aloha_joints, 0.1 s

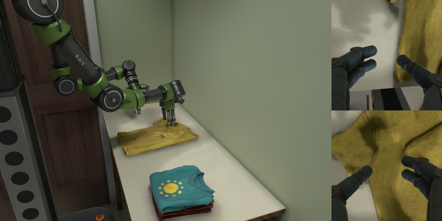R joints -19 22 65 50 -76 98, 565 61 58, -1 19 -98, 6 -98 -19, 44, tips 0 -31 145, 12 30 147, -12 30 147. L joints 11 -5 106 54 -102 94, 433 170 96, 2 -23 -97, 6 -97 23, 30, tips 0 24 146, 12 -23 147, -12 -23 146. Torso joints 706. Base. Camera 168 -1101 649, 29 87 -40, 94 -33 -2
[0.196, -0.086, 1.842, 0.949, -1.784, 1.635, 0.24, 0.000, 0.024, 0.146, 0.012, -0.023, 0.147, -0.012, -0.023, 0.146, -0.334, 0.392, 1.138, 0.879, -1.334, 1.709, 0.35, 0.000, -0.031, 0.145, 0.012, 0.030, 0.147, -0.012, 0.030, 0.147, 0.706, 0.000, 0.000, 0.000]

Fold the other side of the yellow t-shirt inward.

[0.194, 0.043, 1.723, 0.879, -1.793, 1.628, 0.24, 0.000, 0.024, 0.146, 0.012, -0.023, 0.147, -0.012, -0.023, 0.147, -0.324, 0.354, 1.252, 0.876, -1.390, 1.762, 0.31, 0.000, -0.028, 0.145, 0.012, 0.028, 0.146, -0.012, 0.028, 0.146, 0.706, 0.000, 0.000, 0.000]
